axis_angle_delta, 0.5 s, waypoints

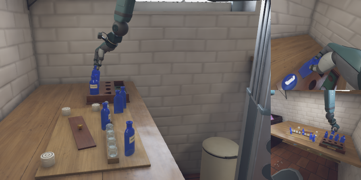R 653 -173 960, 22 24 -95, 74 -68 0, 8, tips 16 31 125, 15 64 125, 7 44 67. Camera 145 840 1159, 28 -92 -28, -96 -29 0

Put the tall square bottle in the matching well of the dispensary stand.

position: 0.2 0.2 -1.2; rotation: -0.69 0.01 -0.72 0.2; gripper: 0.0; thumb: 0.1 0.7 -0.2; index: 0.0 -0.6 -0.1; middle: 0.0 0.0 0.1
